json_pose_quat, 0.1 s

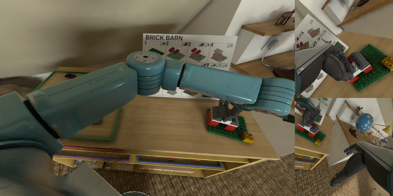R 454 -354 199, 0 0 -100, 100 0 0, 96, tips 15 -12 123, 21 106 124, 4 106 125. L 610 -86 83, 1 -1 -100, -97 -24 -1, 57, tips 15 -9 124, 23 -81 125, 6 -81 124. Base. Head 32 49. Camera 227 42 458, 56 35 -75, 53 -85 0
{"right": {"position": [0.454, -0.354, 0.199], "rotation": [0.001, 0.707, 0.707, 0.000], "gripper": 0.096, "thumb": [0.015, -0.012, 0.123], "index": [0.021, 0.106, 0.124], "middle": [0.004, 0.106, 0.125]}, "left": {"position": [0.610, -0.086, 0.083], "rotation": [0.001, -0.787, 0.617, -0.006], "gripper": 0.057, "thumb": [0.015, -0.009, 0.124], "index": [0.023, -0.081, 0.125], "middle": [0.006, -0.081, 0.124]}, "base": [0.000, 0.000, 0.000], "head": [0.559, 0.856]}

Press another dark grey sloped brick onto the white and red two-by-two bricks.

{"right": {"position": [0.455, -0.355, 0.199], "rotation": [0.000, 0.707, 0.707, 0.000]}, "left": {"position": [0.609, -0.085, 0.073], "rotation": [0.000, -0.787, 0.617, 0.000], "gripper": 0.042, "thumb": [0.017, -0.038, 0.119], "index": [0.023, -0.066, 0.123], "middle": [0.005, -0.067, 0.122]}}
